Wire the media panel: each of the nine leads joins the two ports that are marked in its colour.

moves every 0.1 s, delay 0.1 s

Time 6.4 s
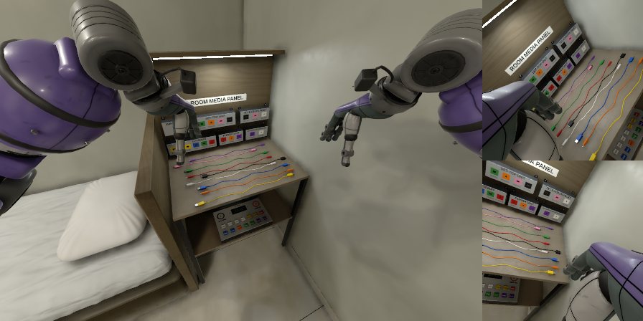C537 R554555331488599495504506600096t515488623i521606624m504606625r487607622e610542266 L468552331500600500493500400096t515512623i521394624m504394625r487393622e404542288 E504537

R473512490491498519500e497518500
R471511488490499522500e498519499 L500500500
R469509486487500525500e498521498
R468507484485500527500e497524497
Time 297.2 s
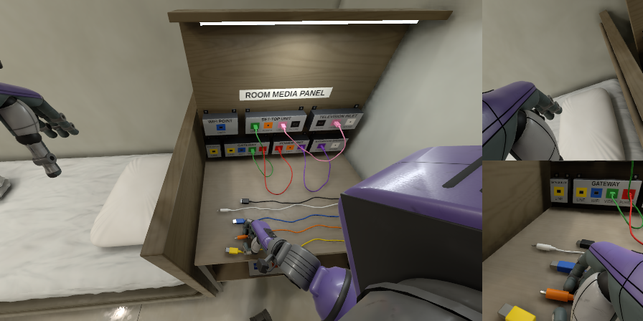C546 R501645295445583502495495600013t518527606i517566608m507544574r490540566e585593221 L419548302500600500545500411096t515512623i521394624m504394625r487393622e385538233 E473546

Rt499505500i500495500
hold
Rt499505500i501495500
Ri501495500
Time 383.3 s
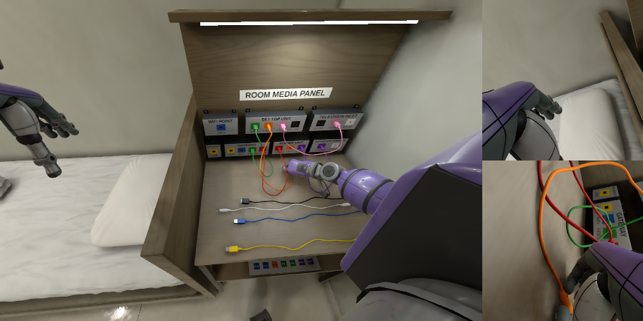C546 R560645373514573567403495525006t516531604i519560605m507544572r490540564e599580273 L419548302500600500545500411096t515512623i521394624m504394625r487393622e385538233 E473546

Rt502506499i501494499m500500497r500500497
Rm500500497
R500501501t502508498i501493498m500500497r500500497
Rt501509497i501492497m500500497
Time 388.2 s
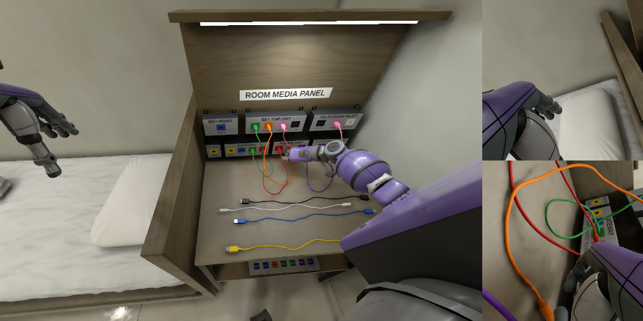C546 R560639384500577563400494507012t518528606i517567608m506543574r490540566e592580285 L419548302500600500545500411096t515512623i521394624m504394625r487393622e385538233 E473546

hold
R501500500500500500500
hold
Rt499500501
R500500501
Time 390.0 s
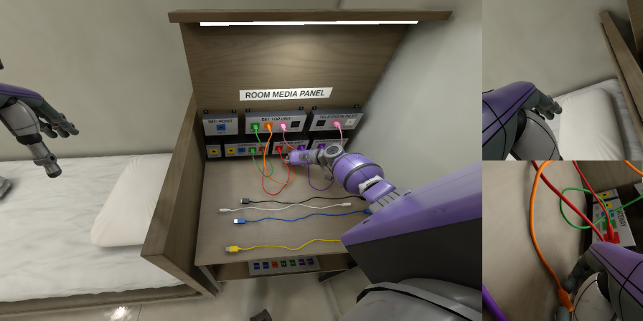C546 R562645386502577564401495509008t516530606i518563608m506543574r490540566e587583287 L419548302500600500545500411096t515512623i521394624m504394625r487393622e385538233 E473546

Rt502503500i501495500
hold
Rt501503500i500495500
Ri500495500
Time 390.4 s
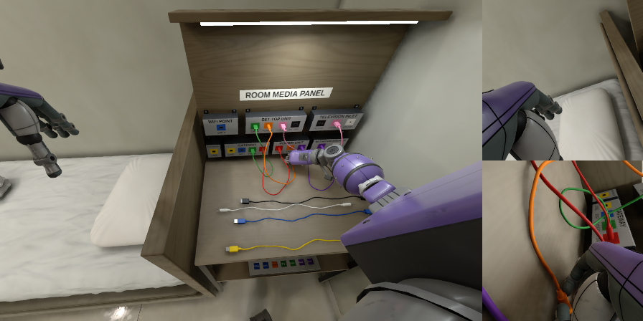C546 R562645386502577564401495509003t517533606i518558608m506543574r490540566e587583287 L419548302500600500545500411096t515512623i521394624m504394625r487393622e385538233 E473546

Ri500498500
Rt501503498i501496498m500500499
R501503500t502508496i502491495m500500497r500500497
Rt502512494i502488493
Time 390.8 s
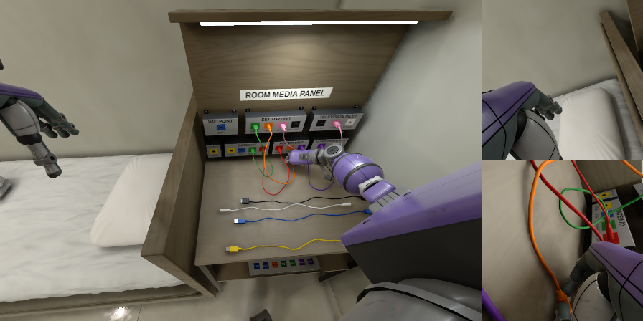C546 R562645386502577564401495509001t517534606i519557608m507543574r490540566e587583287 L419548302500600500545500411096t515512623i521394624m504394625r487393622e385538233 E473546

R500502499m500500497r500500497
Rm500500497r500500497
Ri502488493m500500497
Rt502512494m500500497r500500497
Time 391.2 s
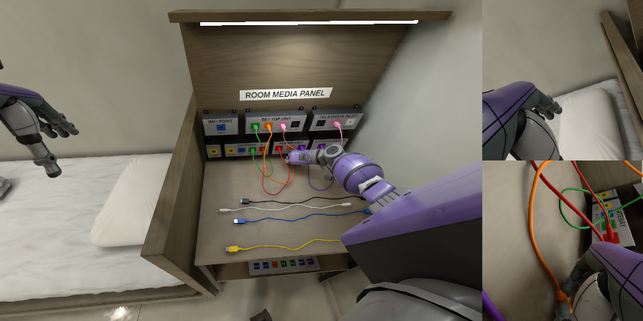C546 R562645386502577564401495509001t517535606i519557608m507544570r490540561e587583287 L419548302500600500545500411096t515512623i521394624m504394625r487393622e385538233 E473546

hold
Ri497489494m500500497r500501497
hold
Rm500500497r500501498
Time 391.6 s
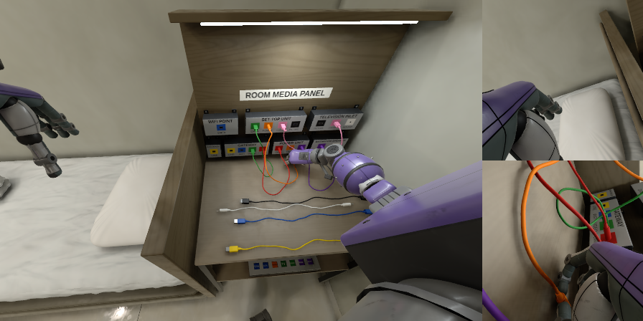C546 R562644386501577563401494509000t516535606i523556607m507544566r490541558e587582288 L419548302500600500545500411096t515512623i521394624m504394625r487393622e385538233 E473546

hold
Rm500501498r500501499
R500503501500500501500t502509496i499491496r500501499
R500503501500500503500t502507497i499493497m500501499r500501499
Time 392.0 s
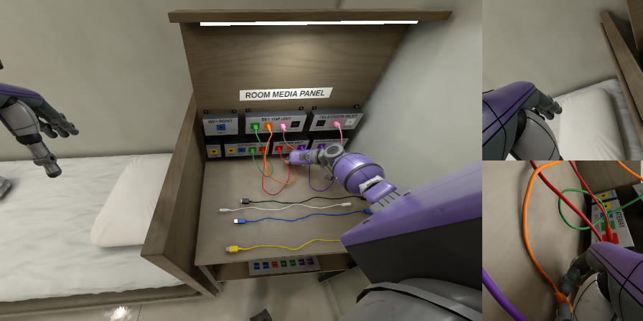C546 R562644386501577563401494509001t516534606i521556607m507544564r490542557e587583287 L419548302500600500545500411096t515512623i521394624m504394625r487393622e385538233 E473546

R500502501500500505500t502506497i500494497m500501499
R500502501501500506500t502505497i501494497
R500502501501501505500t502505498i501495498
R500502501500501504500t501504499m500500501
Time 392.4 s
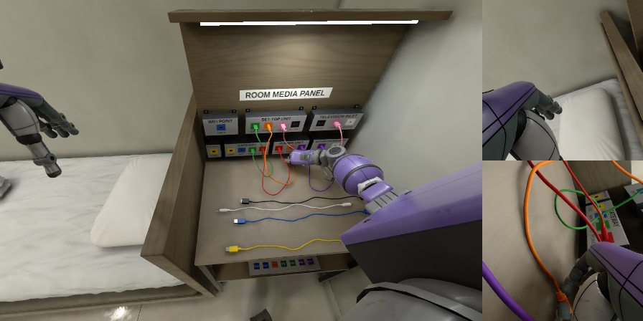C546 R562645386496577564401487509002t516534606i519557608m507545563r490543556e585584288 L419548302500600500545500411096t515512623i521394624m504394625r487393622e385538233 E473546

Rm500499502r500500501
Ri500496498r500499502
Rm500499502
Rt502503499m500500502r500499502
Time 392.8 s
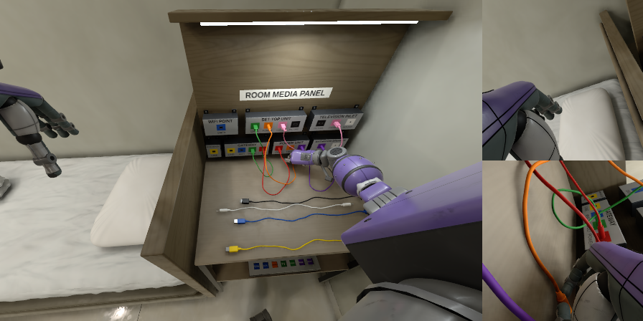C546 R562645386495577564402485510001t516534606i518557609m507544565r490542558e584584288 L419548302500600500545500411096t515512623i521394624m504394625r487393622e385538233 E473546

Rm500500502
Rm500500502r500500502
hold
Rt502507497i501493496
Rt502511495i502489494m500500499r500500499
Rt503512494i503488493m500500498r500501498
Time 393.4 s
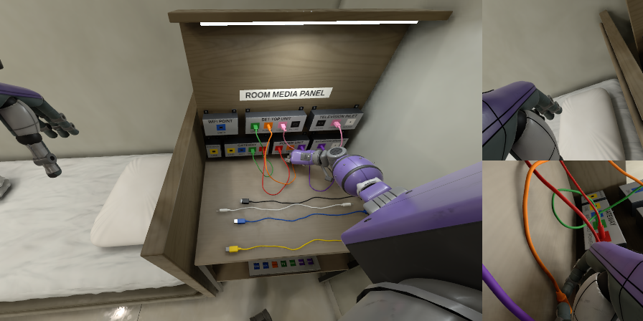C546 R562645386495577564402485510001t516534606i518557609m507544567r490542560e584584288 L419548302500600500545500411096t515512623i521394624m504394625r487393622e385538233 E473546

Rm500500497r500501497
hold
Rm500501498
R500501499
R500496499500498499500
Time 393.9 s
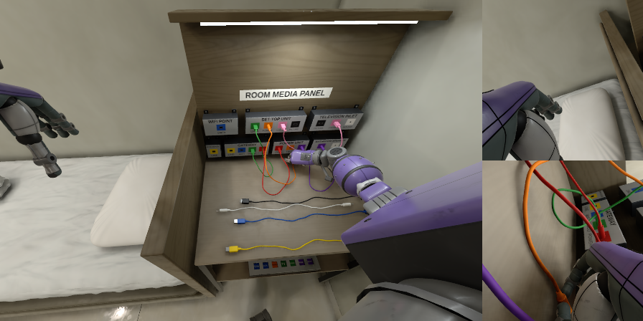C546 R562645386495577564402485510002t516534606i519557609m507545563r490543557e585584288 L419548302500600500545500411096t515512623i521394624m504394625r487393622e385538233 E473546

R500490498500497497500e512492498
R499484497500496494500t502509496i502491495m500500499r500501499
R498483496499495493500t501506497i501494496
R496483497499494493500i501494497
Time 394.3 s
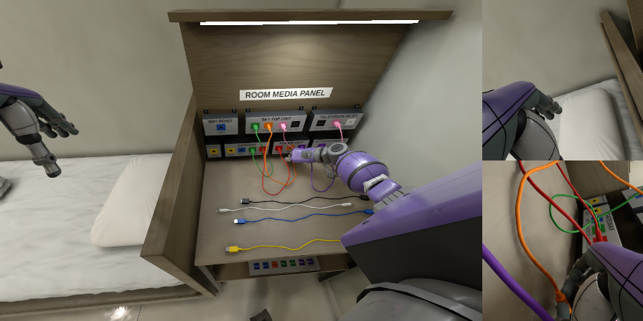C546 R562640385496577564401491505002t517534607i519556609m507545563r490543556e588581287 L419548302500600500545500411096t515512623i521394624m504394625r487393622e385538233 E473546

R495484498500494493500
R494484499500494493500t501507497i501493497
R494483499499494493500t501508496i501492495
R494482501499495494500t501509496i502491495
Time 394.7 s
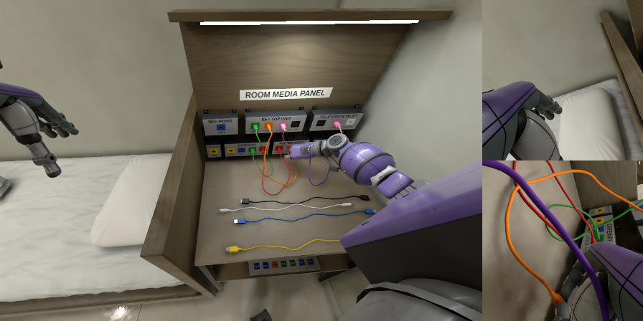C546 R560634384499578563400501497000t518535606i519555608m507545562r490544556e593576287 L419548302500600500545500411096t515512623i521394624m504394625r487393622e385538233 E473546

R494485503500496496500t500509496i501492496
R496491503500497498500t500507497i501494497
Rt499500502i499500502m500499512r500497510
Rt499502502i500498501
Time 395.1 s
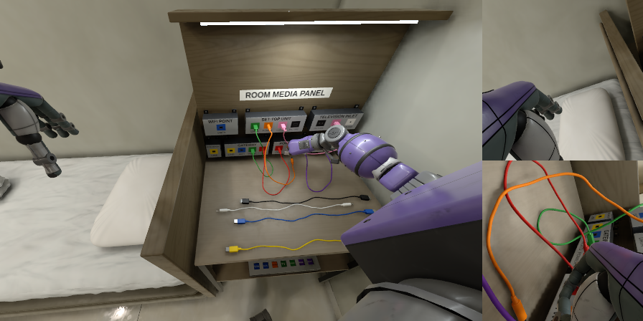C546 R558629385499578563401506492000t518540605i520550606m507545562r490544556e594573290 L419548302500600500545500411096t515512623i521394624m504394625r487393622e385538233 E473546

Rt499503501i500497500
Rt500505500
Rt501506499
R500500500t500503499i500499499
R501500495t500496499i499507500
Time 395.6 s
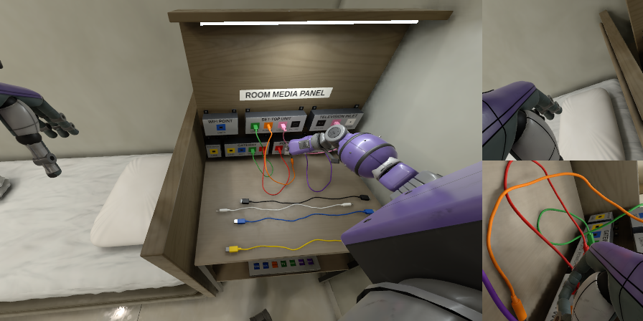C546 R558629385499578563401506492000t517541608i519551608m507544574r490541566e594573290 L419548302500600500545500411096t515512623i521394624m504394625r487393622e385538233 E473546

R502500488500502501500t501491498i499511499
R504502481500504503500t501492499
R505505475500505504500
R506508473499506505500
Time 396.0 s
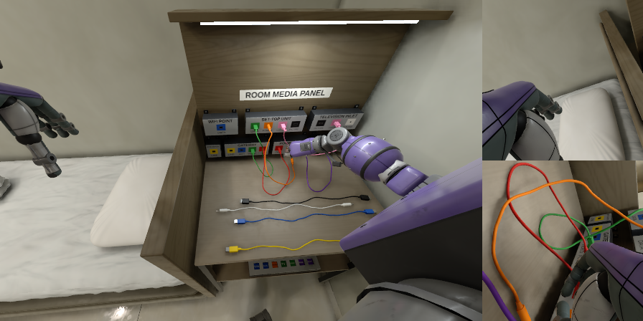C546 R559629380500578562400503495005t518533606i518562608m507544574r490541566e600572283 L419548302500600500545500411096t515512623i521394624m504394625r487393622e385538233 E473546

R505512473499506505500
R505516479500506505500
R504520483500506504500
R503521490
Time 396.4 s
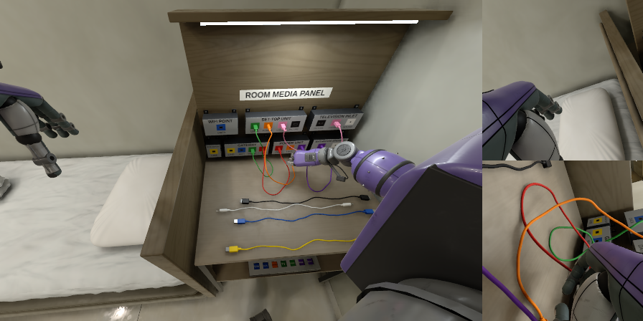C546 R561634370500578562400496504006t518532606i518562608m507544574r490541566e604574274 L419548302500600500545500411096t515512623i521394624m504394625r487393622e385538233 E473546

R501518496500501501500
R499512500
R499506500
hold
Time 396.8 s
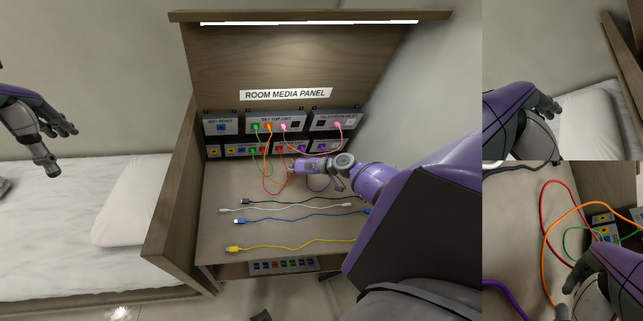C546 R562641368500578562400495506006t518532606i518562608m507544574r490541566e601578272 L419548302500600500545500411096t515512623i521394624m504394625r487393622e385538233 E473546

hold
R500501500
R499504501
R498507501
R498509501
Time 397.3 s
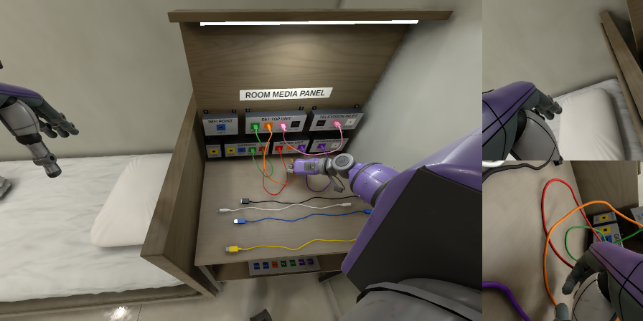C546 R561641368500578562400495506006t518532606i518562608m507544574r490541566e601578273 L419548302500600500545500411096t515512623i521394624m504394625r487393622e385538233 E473546

R499509500
R500506500
R500504500
hold
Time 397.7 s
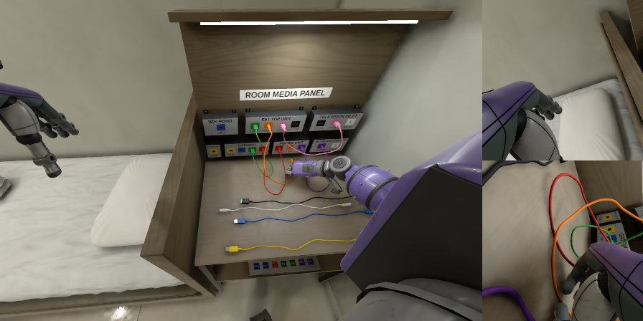C546 R561645369500578562400495506006t518533606i518562608m507544574r490541566e599580273 L419548302500600500545500411096t515512623i521394624m504394625r487393622e385538233 E473546

Rt500499501
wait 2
Rt500504501i500495500
hold
R500502500
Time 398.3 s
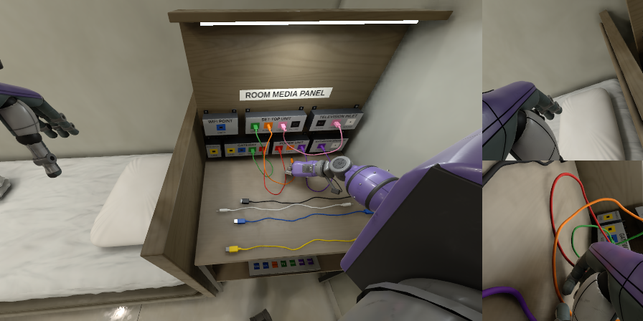C546 R561645369500578562400495506003t517534606i518560608m507544574r490541566e599581273 L419548302500600500545500411096t515512623i521394624m504394625r487393622e385538233 E473546

Rt501502500i501495500
hold
Rt501501500i501495500
Rt500502500i500495500
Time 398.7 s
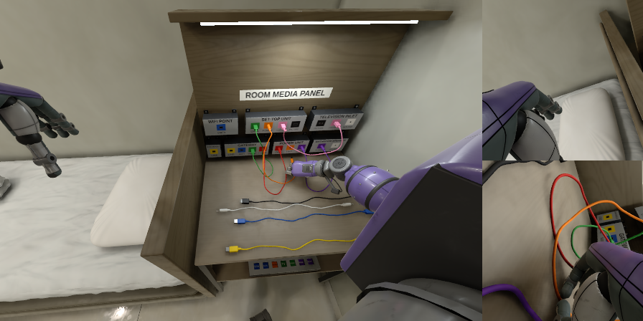C546 R561645369500578562400495506000t517537606i519556608m507544574r490541566e599581273 L419548302500600500545500411096t515512623i521394624m504394625r487393622e385538233 E473546

hold
Rt500503500i500496500
Rt501504500i501496499
Ri501496499
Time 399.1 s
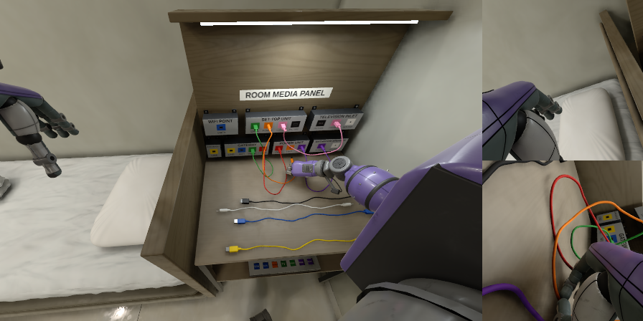C546 R561645369500578562400495506000t517539606i519552608m507544574r490541566e599581273 L419548302500600500545500411096t515512623i521394624m504394625r487393622e385538233 E473546

Rt501504500i501496499
Rt501505497i501495497
Rt503517488i503484488m500500497r500500498
Rt505526478i506475478r500500497
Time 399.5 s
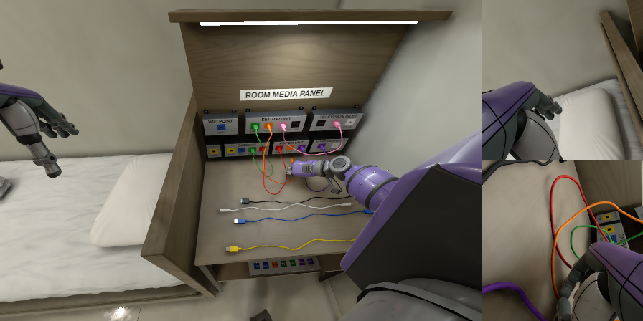C546 R561644369500578562400495506000t517540607i520553608m507544574r490541565e599580273 L419548302500600500545500411096t515512623i521394624m504394625r487393622e385538233 E473546

Rt506529474i507473474m500500497
Rm500500497r500500497
Rm500500497r500500497
Rm500500497
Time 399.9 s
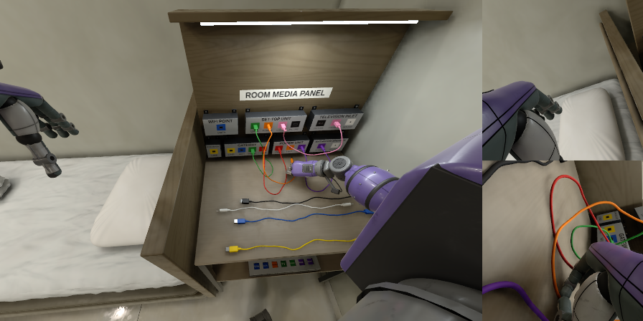C546 R561645369500578562400495506000t517542606i519553608m507544570r490541562e599581273 L419548302500600500545500411096t515512623i521394624m504394625r487393622e385538233 E473546

Rm500500497r500500497
Rm500500497
R501499497m500500497r500501497
R500493492m500500497e511489495
R500489485t506528474m500500497r500501498
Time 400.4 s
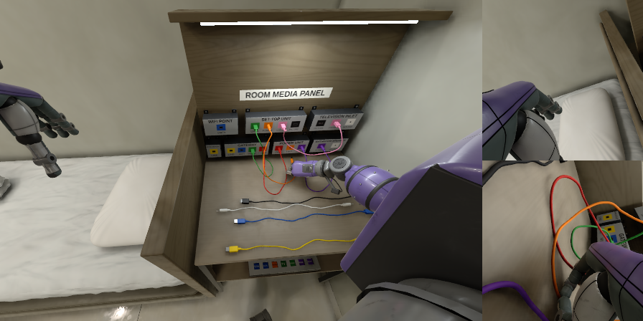C546 R561644368500579562400495506000t517542607i519553608m507544566r490541558e599580273 L419548302500600500545500411096t515512623i521394624m504394625r487393622e385538233 E473546

R500489475t506526478i507474478r500501498
R501494468t505522482i506477482m500500497r500501498
R501497466t504519485i505480485r500501498
R501500466t503517488i504482487m500501498r500501499
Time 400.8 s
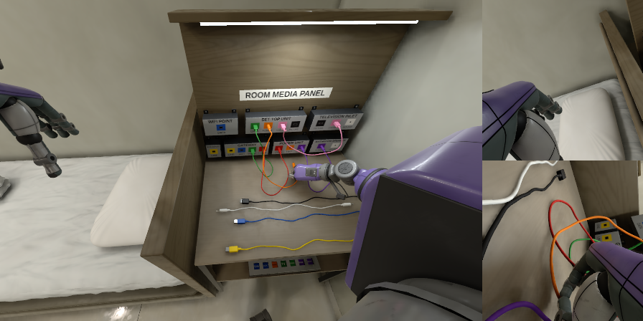C546 R561641357500578562400495506000t517541607i519552609m507544562r490543555e608573263 L419548302500600500545500411096t515512623i521394624m504394625r487393622e385538233 E473546

R501501467t503516489i504484488m500501500
R501503467
R502506468m500500501r500500501e506495475
R502508471e504497478
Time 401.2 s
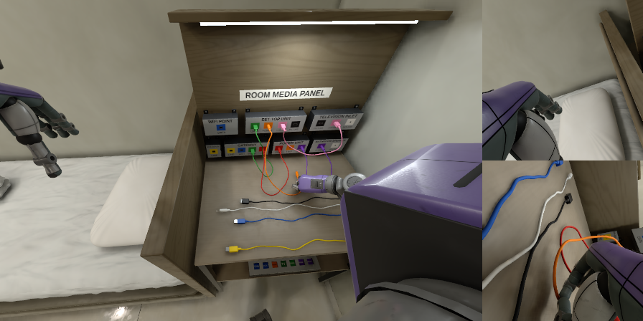C546 R561641345500578562400495506000t517541607i519552609m507545561r490543555e611571255 L419548302500600500545500411096t515512623i521394624m504394625r487393622e385538233 E473546

R502507477e501500481
R501505484m500500501e500501486
Re500500494
hold
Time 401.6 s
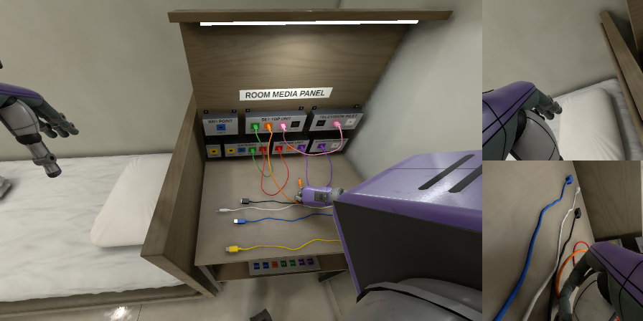C546 R562644335500578562400495506000t517541607i519552609m507545562r490543555e612571247 L419548302500600500545500411096t515512623i521394624m504394625r487393622e385538233 E473546

hold
hold
hold
Rt503514490i503486490m500500501r500499501
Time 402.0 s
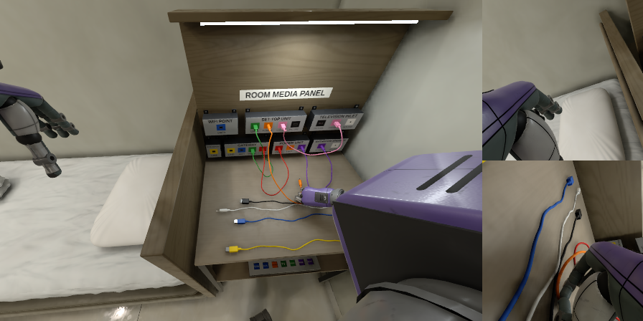C546 R562644335500578562400495506000t517541607i519552609m507545562r490543555e612571247 L419548302500600500545500411096t515512623i521394624m504394625r487393622e385538233 E473546

Rt501504495i501497495m499500503r500498504
Rt501492498i499509498m499499508r500499505
Rt500487499i498514499r500497507
Rt500485501i498515501r500498507
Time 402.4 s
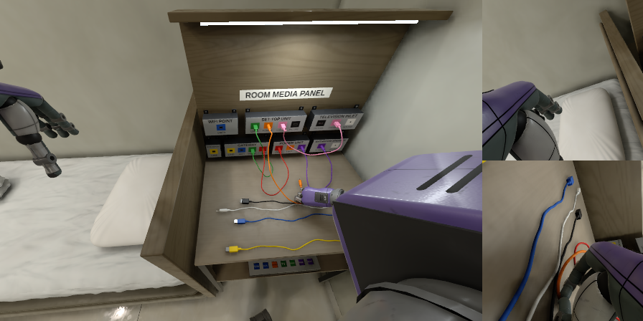C546 R562644335500578562400495506000t518538605i519556606m506544568r490542560e612571247 L419548302500600500545500411096t515512623i521394624m504394625r487393622e385538233 E473546

Rt500492501i499508501m500500502r500499505
Ri500502500m500500502
Rt500501500i500499500m500500504
hold
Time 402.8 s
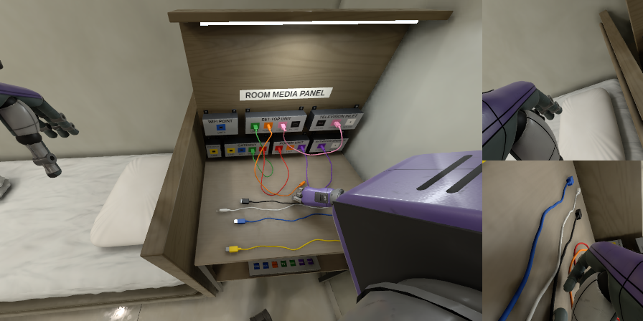C546 R562644335500578562400495506013t518527606i517567608m506544572r490540566e612571247 L419548302500600500545500411096t515512623i521394624m504394625r487393622e385538233 E473546

Rm500500502
R500498500
R500493500
R501485500
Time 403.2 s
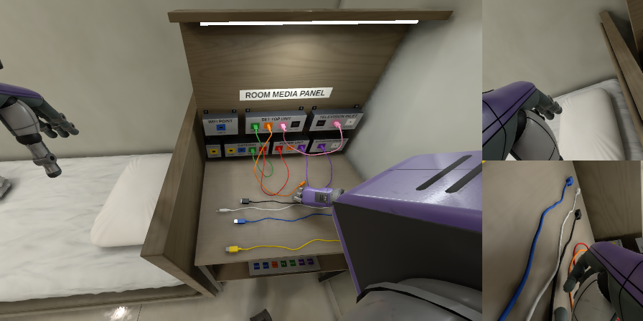C546 R562643335500579562400495506012t517528606i517567608m506544574r490540566e612570247 L419548302500600500545500411096t515512623i521394624m504394625r487393622e385538233 E473546

R503477500
R505471500
R506468501
R505475500
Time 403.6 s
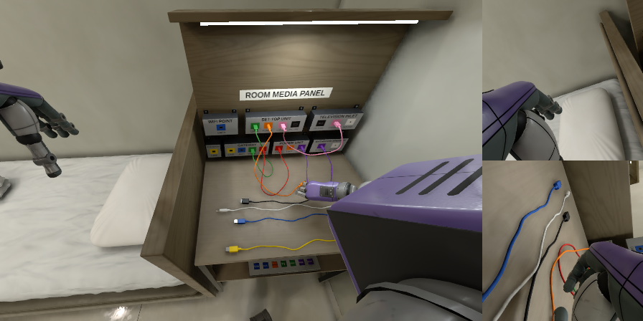C546 R564633335500578562400495506012t517528606i517566608m506544574r490540566e615564246 L419548302500600500545500411096t515512623i521394624m504394625r487393622e385538233 E473546

R502487500
hold
R500500501
hold
hold
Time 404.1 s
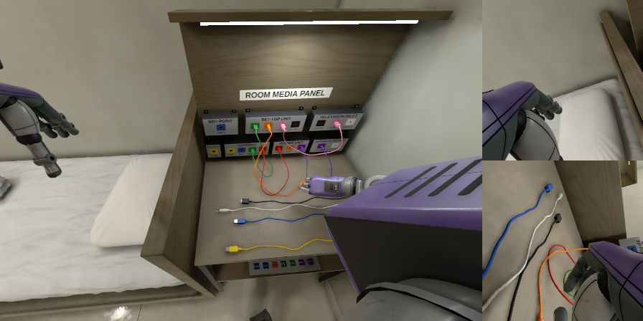C546 R565628335500579562400495506012t517528606i517566608m506544574r490540566e617560245 L419548302500600500545500411096t515512623i521394624m504394625r487393622e385538233 E473546

R506499502498508501500t500499500i500501500
R511498503496516501500e507480507
R513497504495520502500e504489500
R512497504496520503500e497508488
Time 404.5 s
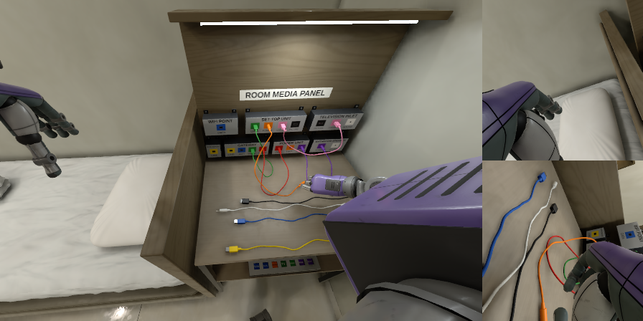C546 R568628336508581558402495520013t517527606i517567608m506544574r490540566e618556247 L419548302500600500545500411096t515512623i521394624m504394625r487393622e385538233 E473546

R512497505496520504500e489527479
R512498505496521505500
R511498505496520505500
R510499505496520505500
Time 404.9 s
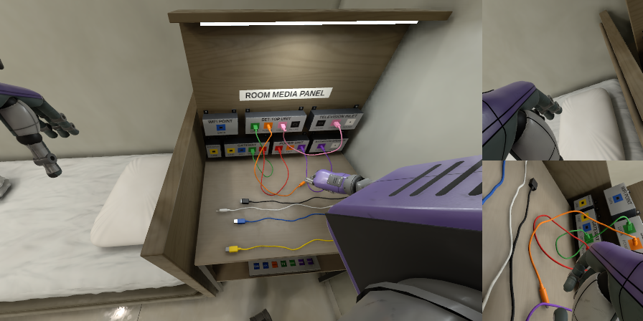C546 R573627338518585550412491547014t517527606i517567608m506544574r490540566e615564240 L419548302500600500545500411096t515512623i521394624m504394625r487393622e385538233 E473546

R509499505497519506500
R508499505497519507500
R508499505497519507500
R507499505497519508500
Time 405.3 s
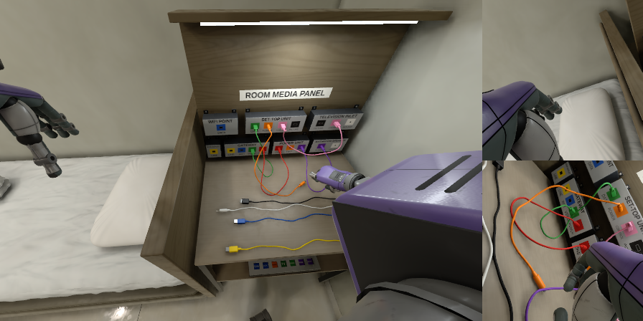C546 R577627340523589539432486572014t517527606i517567608m506544574r490540566e604580234 L419548302500600500545500411096t515512623i521394624m504394625r487393622e385538233 E473546

R506500506497519508500
R505500506498518508500
R505500506498518508500
R504500506498519509500
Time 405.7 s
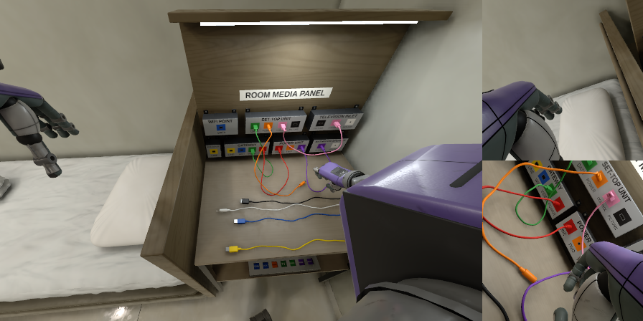C546 R579627341521593531452482586014t517527606i517567608m506544574r490540566e598587234 L419548302500600500545500411096t515512623i521394624m504394625r487393622e385538233 E473546

R502501507499519509500
R500502507499518509500
R499502506499518509500
R499501506499518509500
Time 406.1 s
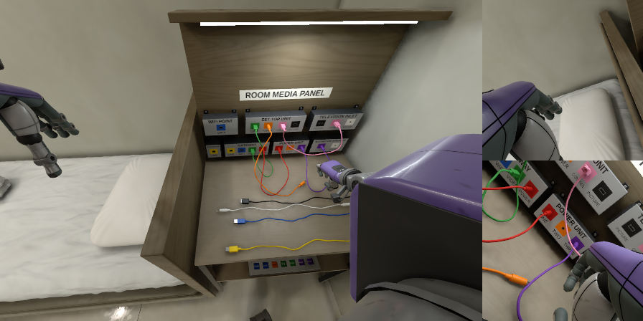C546 R580627344516596524479480596014t517527606i517567608m506544574r490540566e588595236 L419548302500600500545500411096t515512623i521394624m504394625r487393622e385538233 E473546

R498502506500518509500
R497502505500518510500
R496502504500518510500
R496502504501518509500e475511508
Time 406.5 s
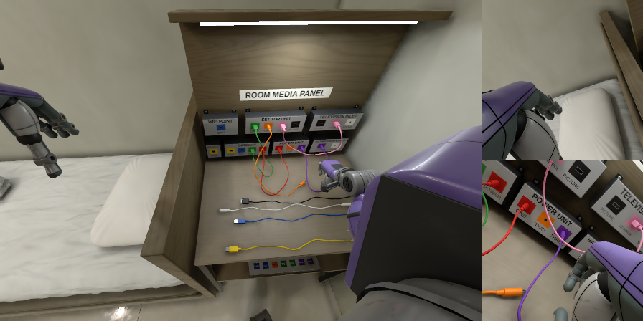C546 R578628346506598520511480597014t517527606i517567608m506544574r490540566e574604240 L419548302500600500545500411096t515512623i521394624m504394625r487393622e385538233 E473546

R496502504501518508500e486506506
R496503504501518509500e495503505
R496502503501518509500e498501504
R495503503502519509500e492503505
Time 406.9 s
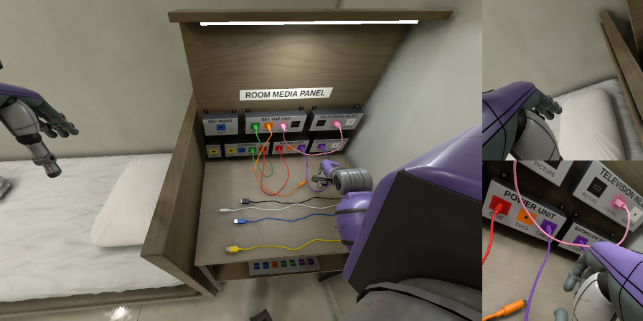C546 R577629347500598520534481592014t517527606i517567608m506544574r490540566e570605242 L419548302500600500545500411096t515512623i521394624m504394625r487393622e385538233 E473546

R495502503502519508500e491503505
R494503503502518508500e494502505
R495502503502518508500e498501506
R495502503503519508500e499500507
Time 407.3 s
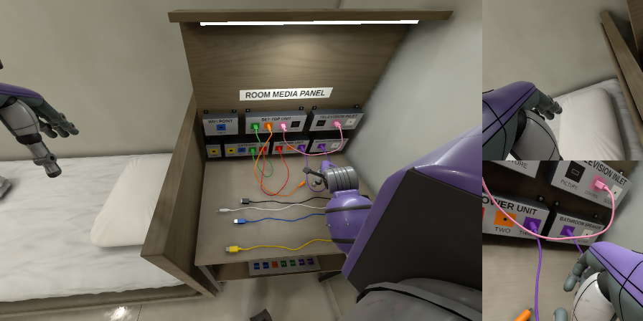C546 R574630349494597524559484579014t517527606i517567608m506544574r490540566e567606244 L419548302500600500545500411096t515512623i521394624m504394625r487393622e385538233 E473546

R494503502503519507500e500500507
R494503502503519507500e494502508
R494503502503519506500e492503509
R493502502503519506500e495501510
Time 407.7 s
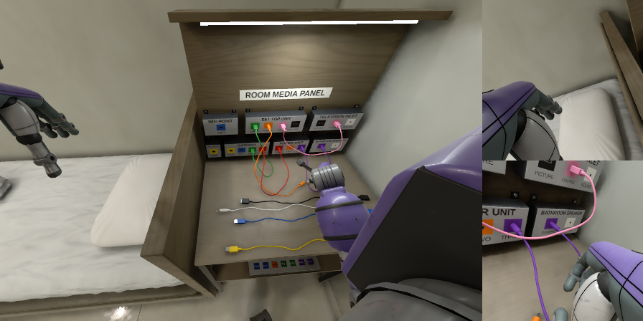C546 R572631350491595530580488559014t517527606i517567608m506544574r490540566e566607247 L419548302500600500545500411096t515512623i521394624m504394625r487393622e385538233 E473546

R493503502503520505500e494501511
R493503502504520505500e492501512
R493504502504520504500e490502513
R492502502504520504500e491501514
